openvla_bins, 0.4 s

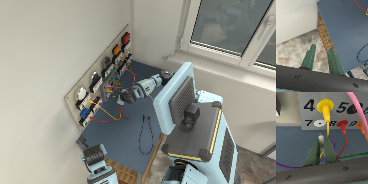R -172 37 1486, -57 1 82, 36 -90 26, 11. L -227 316 986, -23 29 93, 86 -39 33, 28. Base. Camera 1279, 1 -63 -78

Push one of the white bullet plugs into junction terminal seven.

119 129 134 129 132 132 0 128 128 128 128 128 128 65 128 128 128
